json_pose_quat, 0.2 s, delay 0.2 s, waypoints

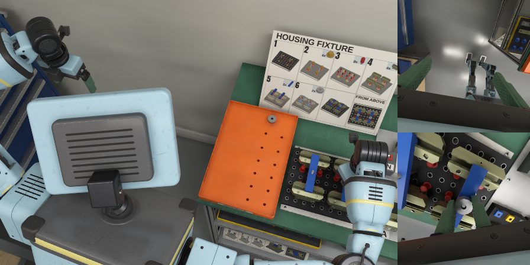R 483 -544 102, 0 0 -100, 64 -77 0, 28. L 414 293 361, 0 0 -100, 0 -100 0, 110. Base. Camera -37 -343 1294, 40 22 -89, 35 -93 -8
{"right": {"position": [0.483, -0.544, 0.102], "rotation": [0.001, -0.940, -0.342, -0.001], "gripper": 0.028}, "left": {"position": [0.414, 0.293, 0.361], "rotation": [0.000, 1.000, 0.001, 0.000], "gripper": 0.110}, "base": [0.000, 0.000, 0.000]}

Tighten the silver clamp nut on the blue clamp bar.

{"right": {"position": [0.483, -0.545, 0.103], "rotation": [0.001, -0.939, -0.343, -0.001], "gripper": 0.038}, "base": [-0.001, 0.000, -0.001]}
